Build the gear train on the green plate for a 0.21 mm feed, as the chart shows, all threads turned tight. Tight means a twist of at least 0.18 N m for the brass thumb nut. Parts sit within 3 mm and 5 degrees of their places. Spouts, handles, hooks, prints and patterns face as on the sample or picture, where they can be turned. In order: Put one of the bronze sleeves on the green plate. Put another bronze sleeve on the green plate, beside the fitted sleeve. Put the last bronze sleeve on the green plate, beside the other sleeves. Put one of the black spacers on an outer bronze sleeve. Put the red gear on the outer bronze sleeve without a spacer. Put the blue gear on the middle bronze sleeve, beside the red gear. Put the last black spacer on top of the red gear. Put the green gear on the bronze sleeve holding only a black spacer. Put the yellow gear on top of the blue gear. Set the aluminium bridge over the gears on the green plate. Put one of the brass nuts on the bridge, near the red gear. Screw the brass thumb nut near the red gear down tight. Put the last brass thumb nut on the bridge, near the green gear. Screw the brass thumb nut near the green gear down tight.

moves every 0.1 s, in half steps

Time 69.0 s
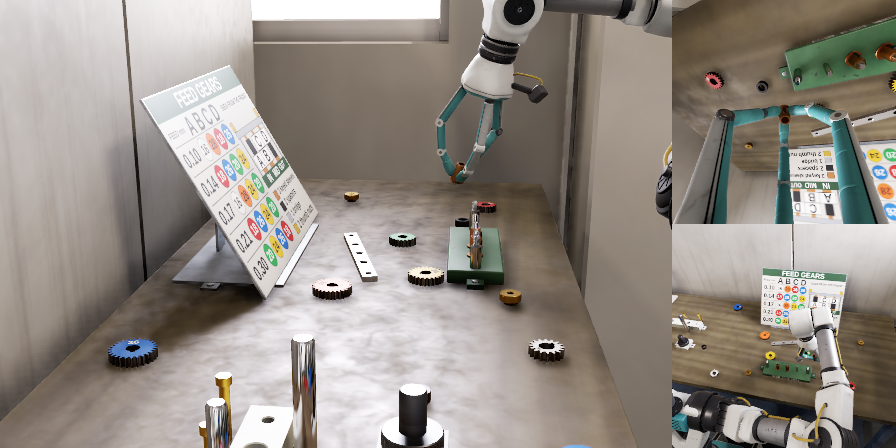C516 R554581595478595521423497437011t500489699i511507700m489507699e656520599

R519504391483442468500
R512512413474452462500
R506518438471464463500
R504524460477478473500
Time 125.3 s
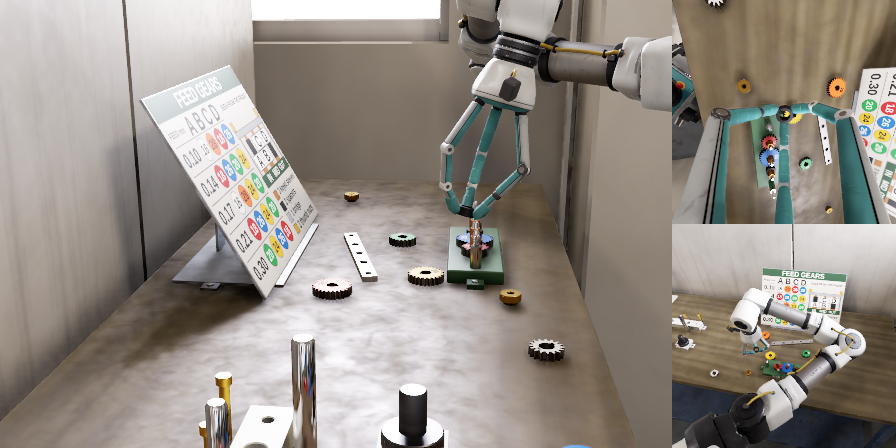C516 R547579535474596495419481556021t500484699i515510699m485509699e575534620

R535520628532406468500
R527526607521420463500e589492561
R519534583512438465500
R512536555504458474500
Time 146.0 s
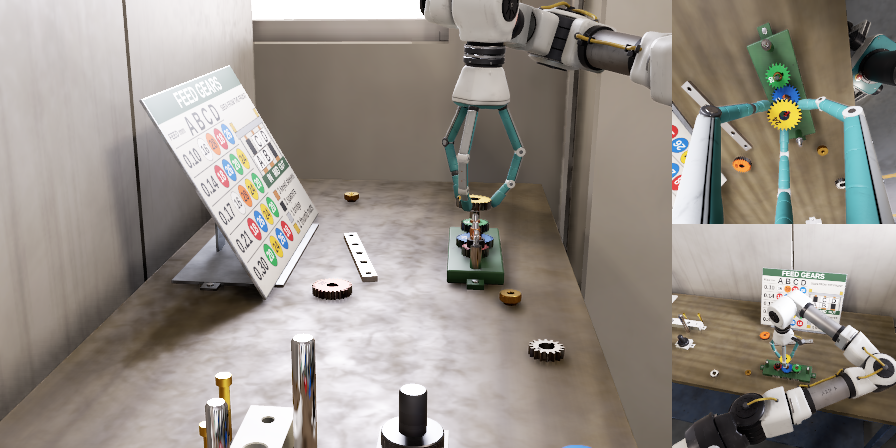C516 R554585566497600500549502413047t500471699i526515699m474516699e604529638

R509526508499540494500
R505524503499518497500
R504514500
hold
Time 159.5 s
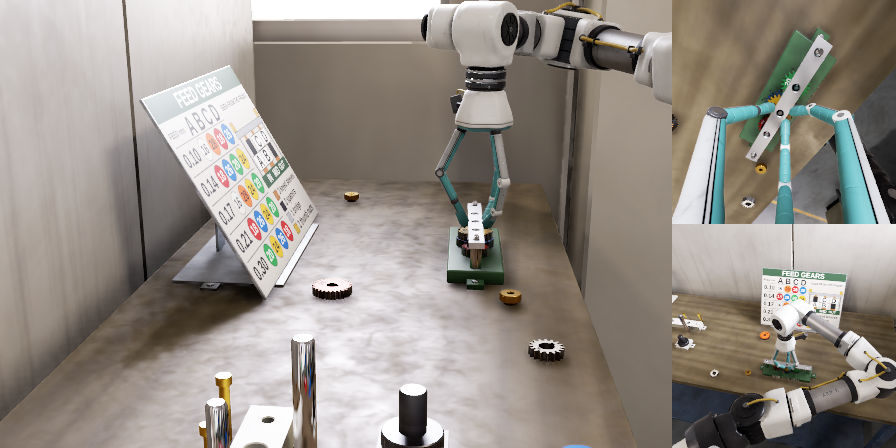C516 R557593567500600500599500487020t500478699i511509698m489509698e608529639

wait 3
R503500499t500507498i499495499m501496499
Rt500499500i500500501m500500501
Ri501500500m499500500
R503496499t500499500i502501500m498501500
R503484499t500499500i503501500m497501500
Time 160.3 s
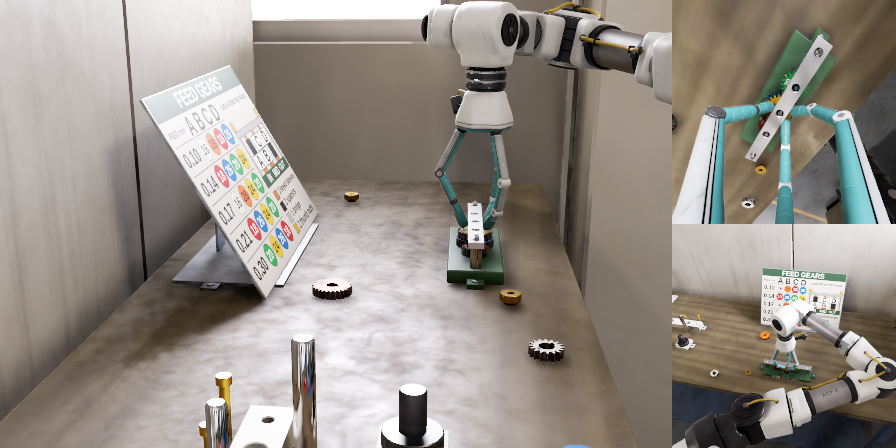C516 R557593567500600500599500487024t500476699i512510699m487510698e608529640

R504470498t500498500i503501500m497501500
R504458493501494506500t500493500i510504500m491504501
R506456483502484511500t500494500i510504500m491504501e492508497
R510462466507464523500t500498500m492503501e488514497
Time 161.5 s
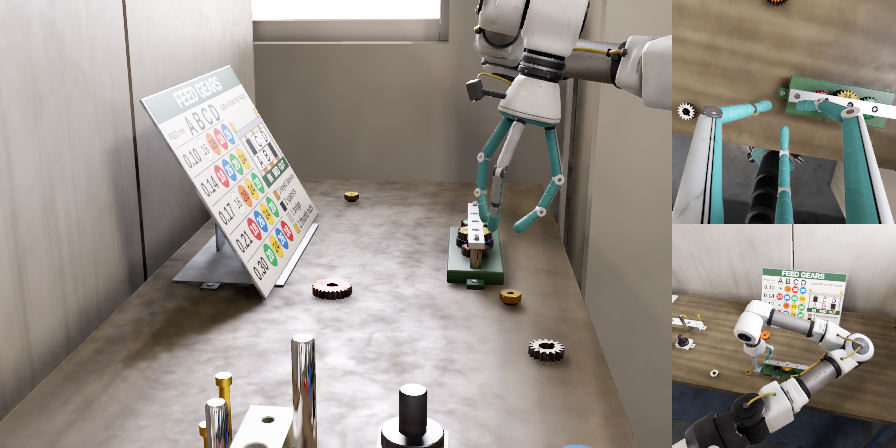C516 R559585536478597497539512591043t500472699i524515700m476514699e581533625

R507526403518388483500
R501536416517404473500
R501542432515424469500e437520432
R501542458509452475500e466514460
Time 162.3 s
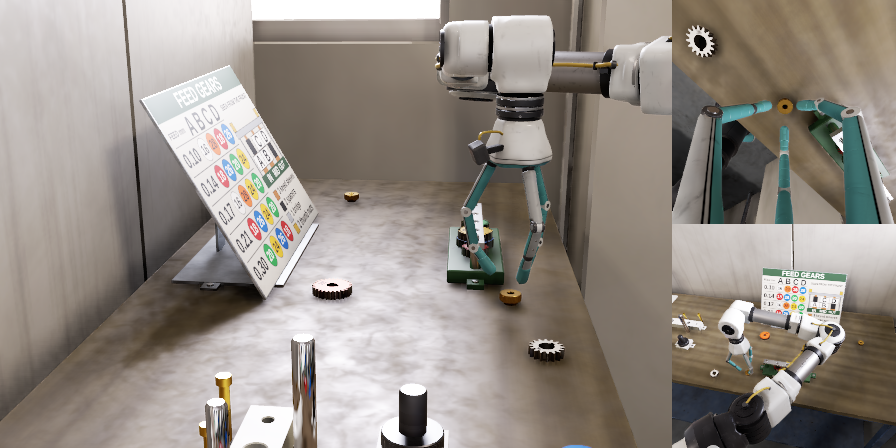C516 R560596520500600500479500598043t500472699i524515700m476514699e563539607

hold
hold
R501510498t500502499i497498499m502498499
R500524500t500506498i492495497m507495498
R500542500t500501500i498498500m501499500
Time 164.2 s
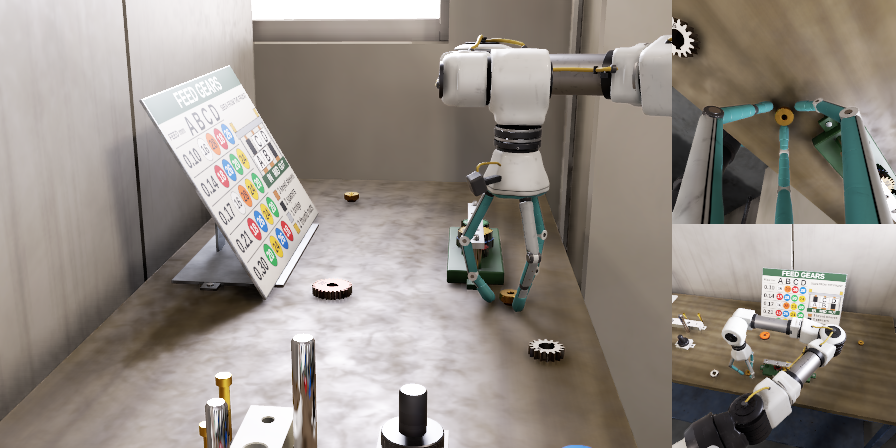C516 R559606520500600500479500598038t500474699i522513699m478513699e564541608

Rt500505500i496497500m504498500
Rt500505500i495497500m505497500
Rt500505500i496497500
Rt500505500i496498500m504498500
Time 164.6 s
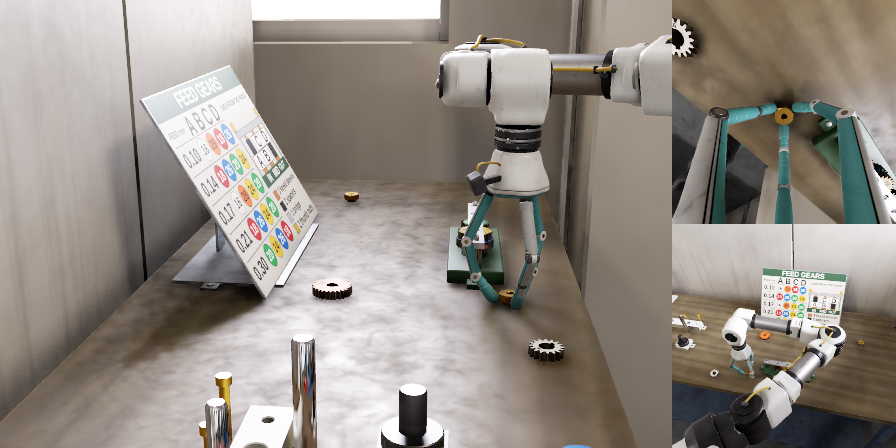C516 R559606520500600500479500598027t500481700i518510700m482511699e564541608

Rt500501500i495498500m504497500
Rt500502499i497498499m503498499
Rt500506498i492495497m508495497
Rt500511496i487493495m513493495
R504498498t500512496i486492495m514492495
R504486498
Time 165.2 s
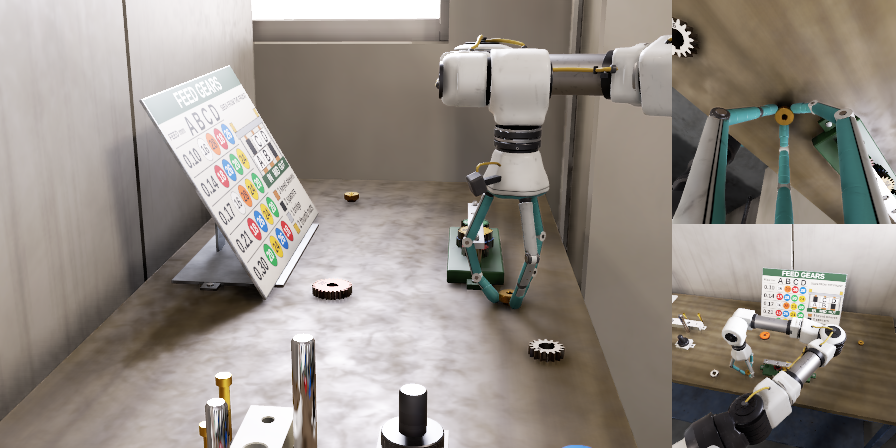C516 R559607520500600500479500598023t500483699i516509699m483510699e564541608

R503468499500498500500t500510497
R502440501499494502500
R501416506499484502500
R498404518498456506500
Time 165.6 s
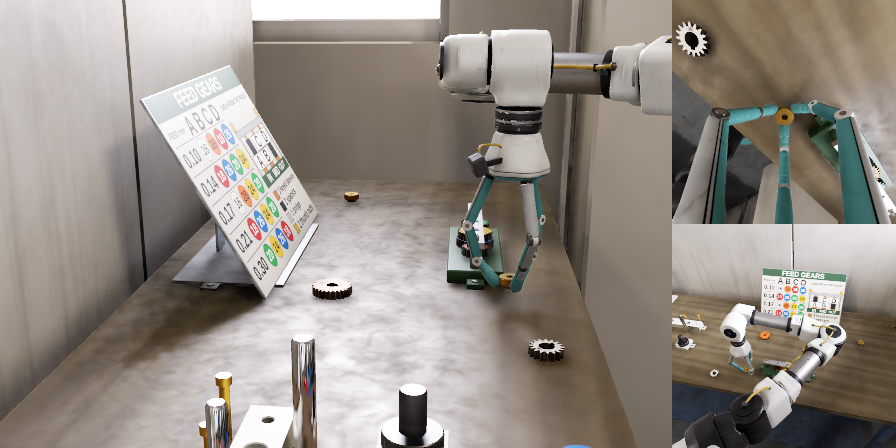C516 R559599520499600499476500597023t500483699i516509699m483510699e564539608

R495404530499428509500
R490420541501400510500
R489436547505386508500
R486456548507378504500
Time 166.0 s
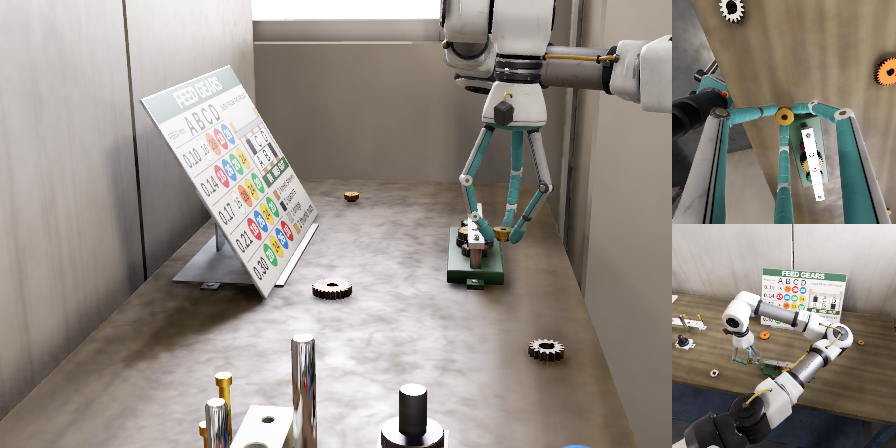C516 R557584527495600498431498573023t500483699i516509699m483510699e567536613

R486468548508376503500
R485480550508374503500
R485488550508374503500
R486496548507378500500
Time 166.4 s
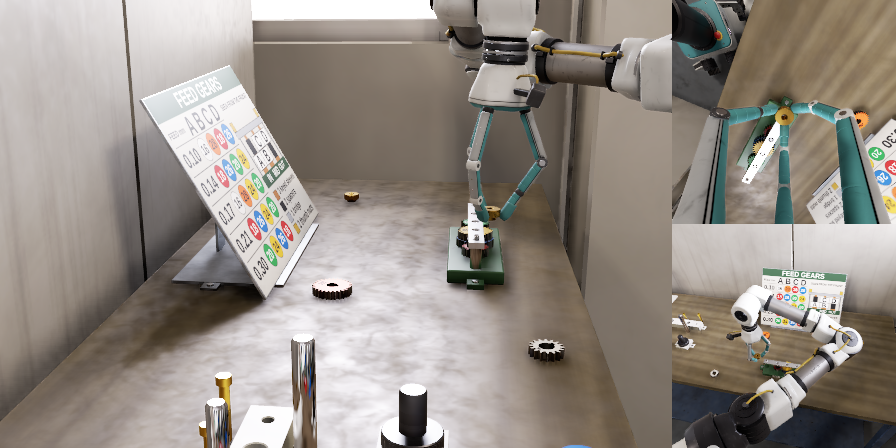C516 R554580535495600498400495507023t500483699i516509699m483510699e574534619

R487506544508384495500
R486514536506404494500
R490522527504424493500
R497528517503454495500
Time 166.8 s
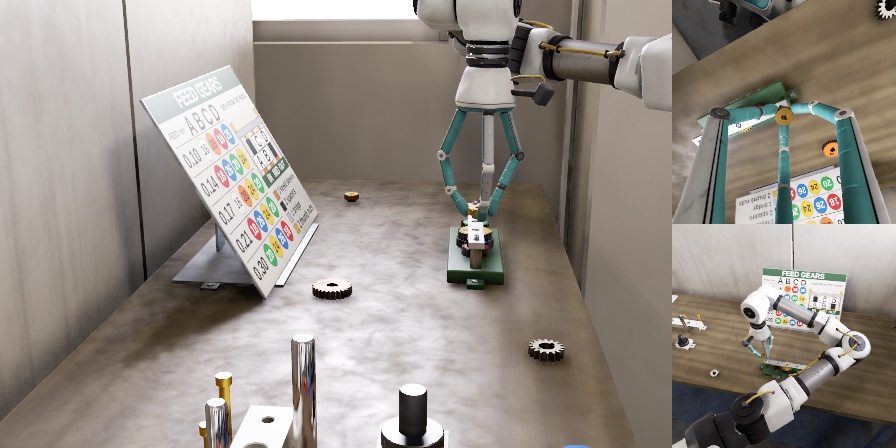C516 R552583542499600499414499449023t500483699i516509699m483510699e579533624

R500530507502476497500
R503522502
R503510499
Ri486493495m513490495
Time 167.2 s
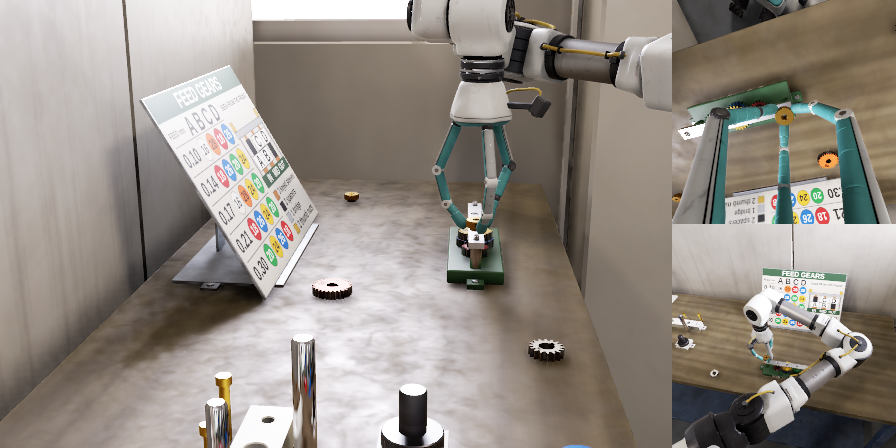C516 R552587543501600500420501440023t500483699i516509699m483510699e580533625

hold
hold
R503496499499496502500
R503498499499488502500
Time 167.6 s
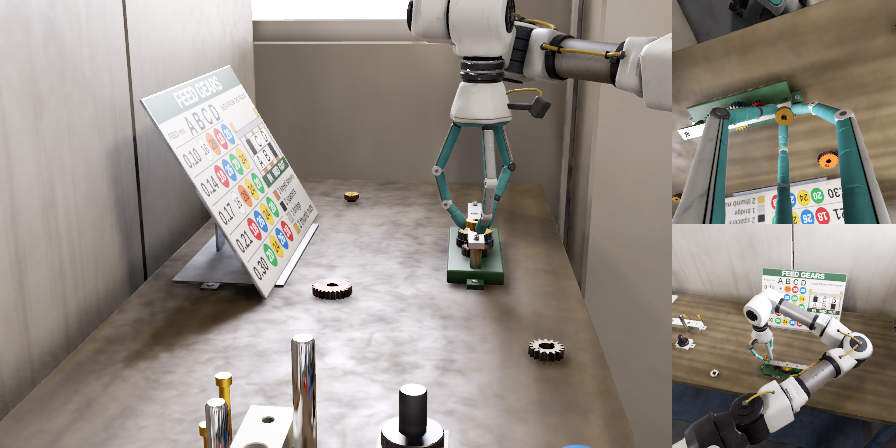C516 R552587543500600500420500440023t500483699i515510699m483509699e580533625

R503498499500476500500i487492495m514492495
R506500499500466500500
R506500499500462500500
R506500499500464500500
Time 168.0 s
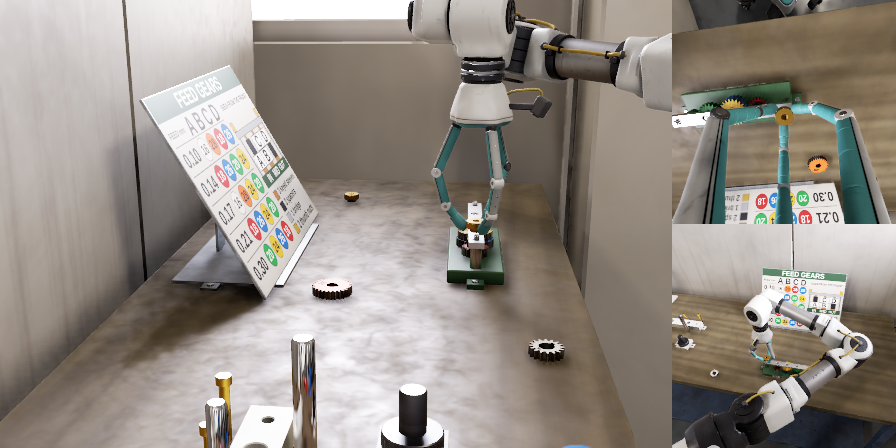C516 R552588543500600500431500427023t500483699i515509699m483510699e581533625

R504500500500472500500
R503504499500482500500
R503508499e506504509
R503510499e506506509
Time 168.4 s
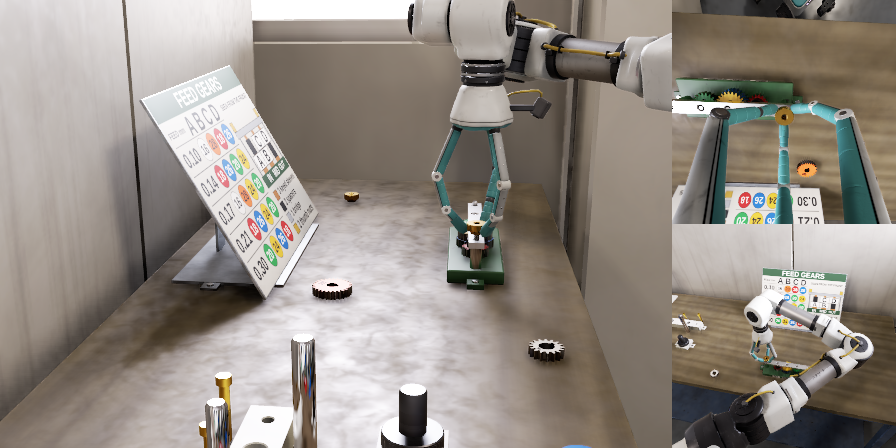C516 R552589544500600500441500419023t500483699i515509699m483510699e581533625

R503508499
hold
hold
hold
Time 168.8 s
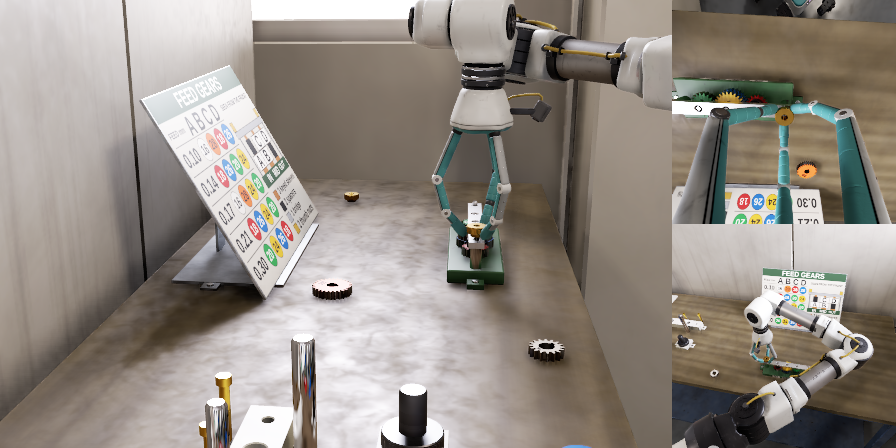C516 R552590543500600500442500419023t500483699i515509699m483510699e581534625

R503500499500512500500
R503500499500530500500
R503500499500570500500
R503500499500608500500
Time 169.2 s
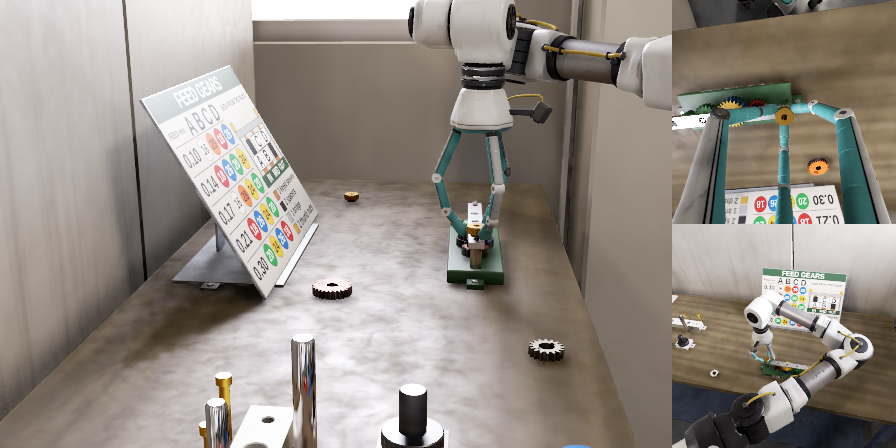C516 R552590543500600500424500435023t500483699i516508699m484510699e581534625

R503502499500638500500
R503502499500648500500
R503500499500652500500
R503500499500652500500
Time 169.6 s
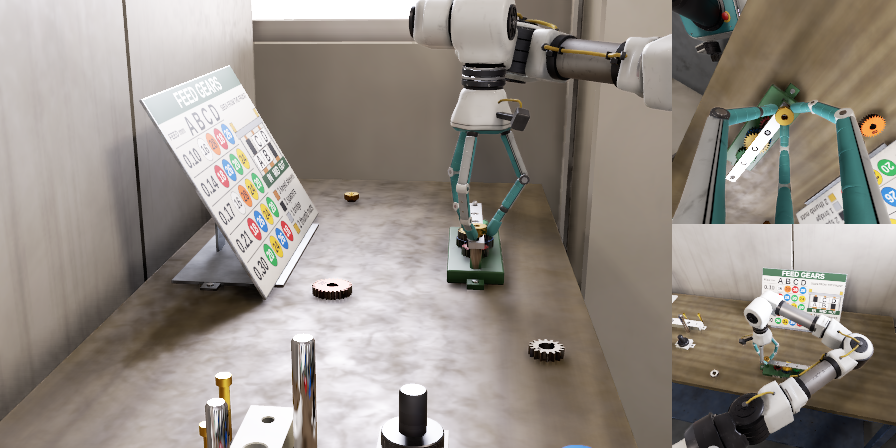C516 R552590543500600500401500515023t500483699i516508699m484510699e581533625

R502500501500652500500
R502500501500652500500
R503500502500652500500t500509498i485494496
R504500500500652500500
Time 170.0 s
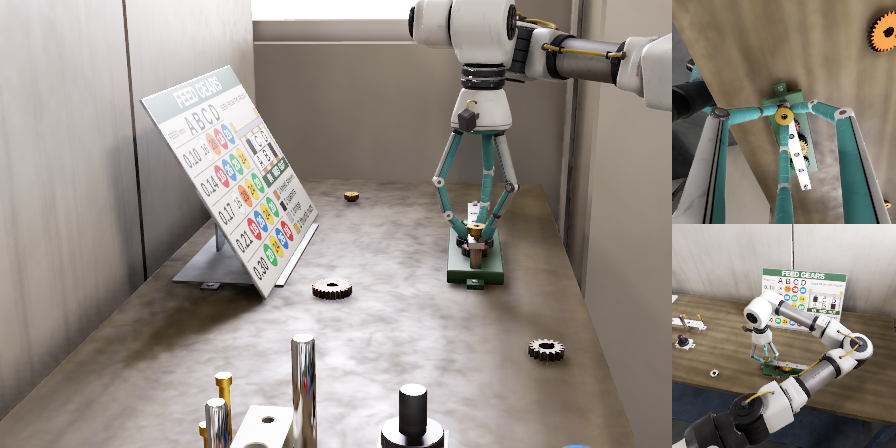C516 R552590543500600500449500586023t500482699i516508699m484510699e581533625

R504500500500652500500
R504500500500652500500t500510497i485495495m511490496
R504500500500652500500e504502505
R504500500500652500500
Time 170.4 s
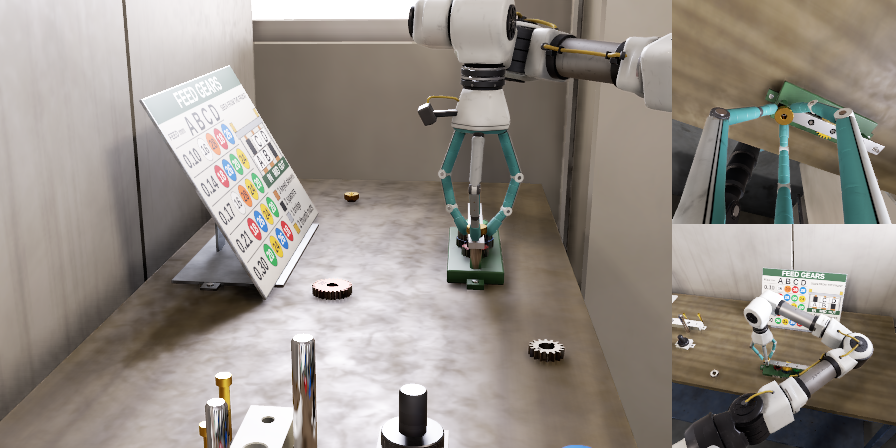C516 R551590543499600500535500594023t500482699i516508699m484509699e581533625

R504500500500652500500
R506500499500652500500
R506500499498652499500
R506500499498650499500
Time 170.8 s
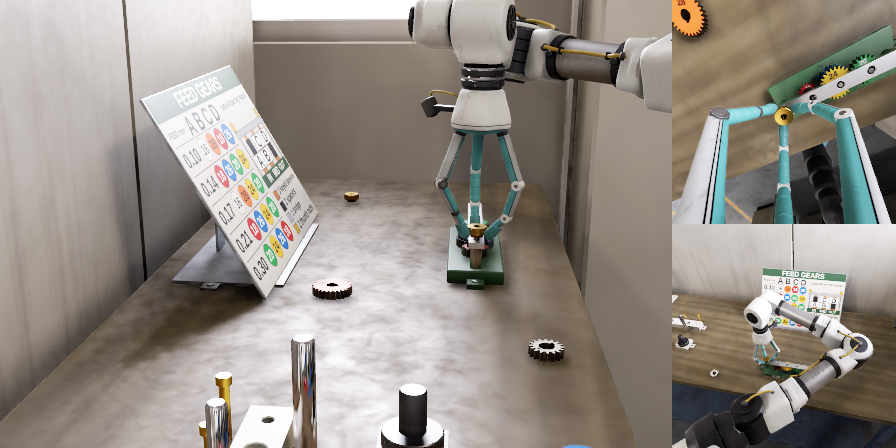C516 R551590543500600500595500531023t500482699i516508699m483509699e581533625

R506500499499650497500
R506500499501652498500
R504500498501652498500
R504500498500652500500
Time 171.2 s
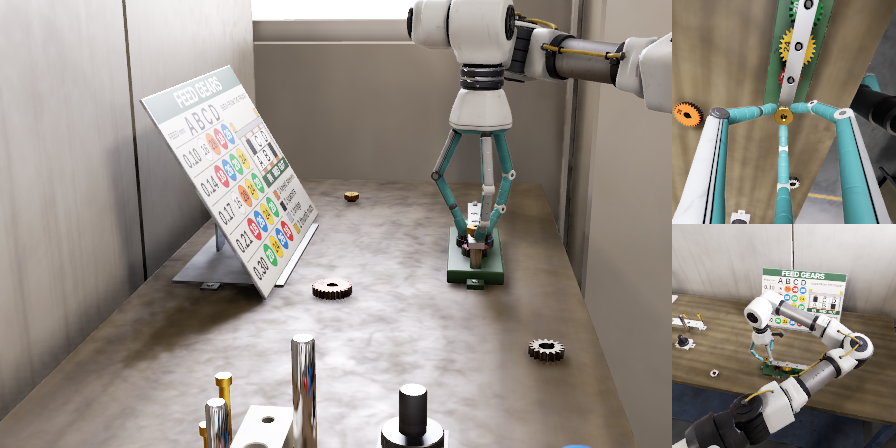C516 R552590544500600500584500446023t500482699i515508699m483509699e581533625

R504500498500652500500
R504500498500652500500
R504500498500652500500
R503500499498644499500m513492495e504504505
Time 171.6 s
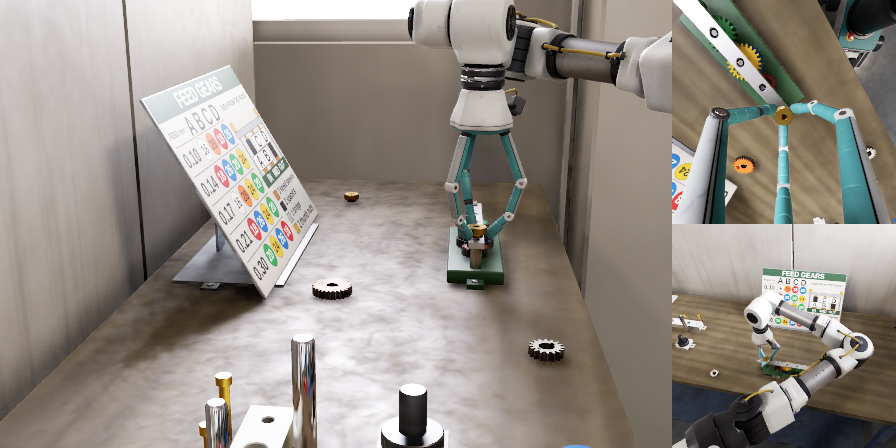C516 R552590543500600500511500401023t500482699i515508699m483509699e581533625

R503500499498602499500
R503498499498554499500
R503500499500518500500
hold
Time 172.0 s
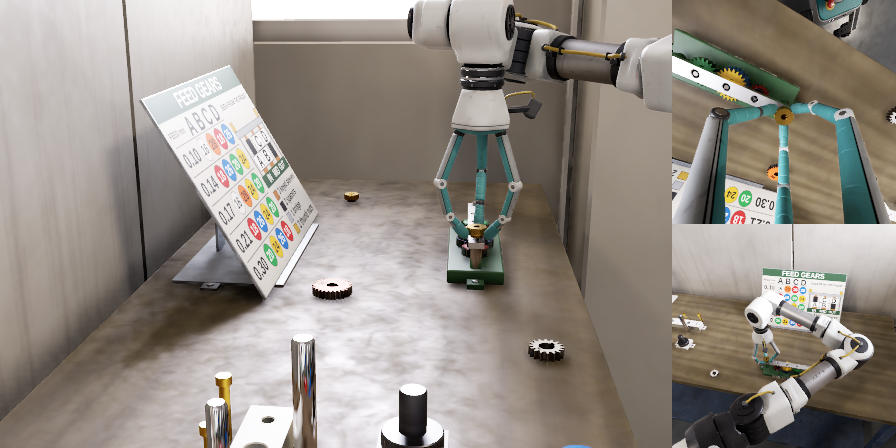C516 R552590543500600500477500403023t500482699i515509699m483509699e581533625

hold
R503500499500498500500t500507498i490496497m510493497
R503500499500494500500t500503499i497499499m503498499
R503500499500486500500t500499500i501500500m499500500
R503500499500470500500t500499500i501501500m499501500
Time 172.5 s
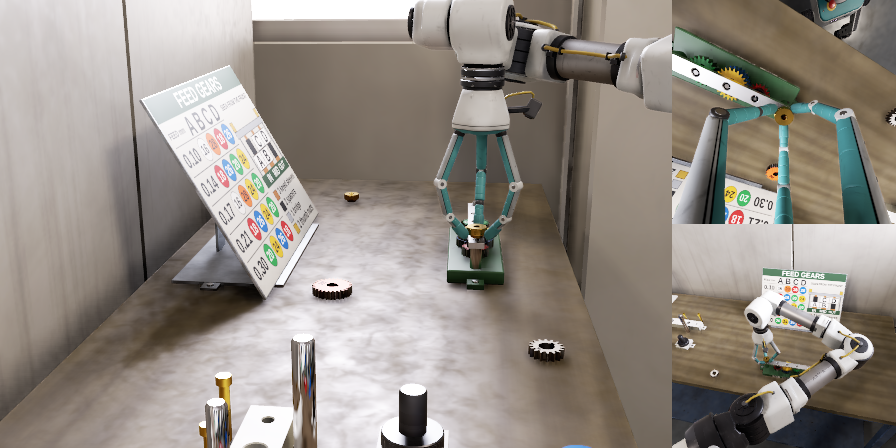C516 R552590543500600500480500402025t500482699i516509699m482510699e581533625

R501498498500430500500t500498500i501501500m499501500
R501498498500390500500t500498500i502501500m498501500
R504496498500364500500t500496500i503501500m497502500
R504496498500354500500i503501500m499501500
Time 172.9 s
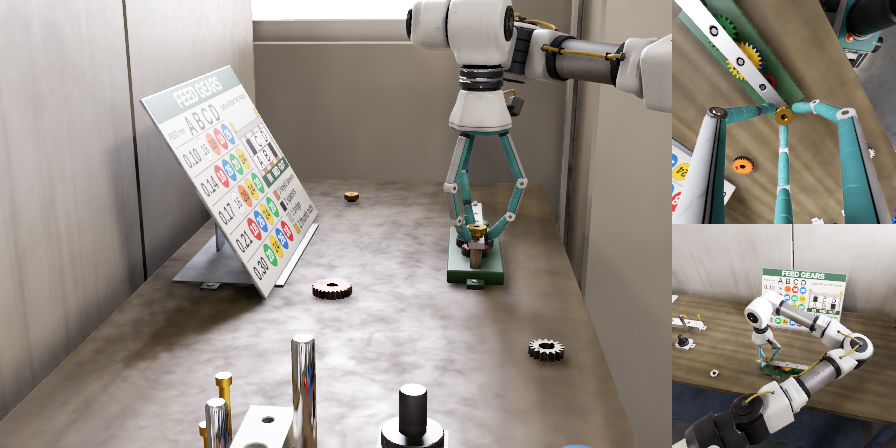C516 R552590543501600500533500406031t500479699i519511699m480511699e581533625

R503496499499352502500t500497500m499501500
R503498499499350502500i502501500
R503498499501350503500
R503498499501350503500
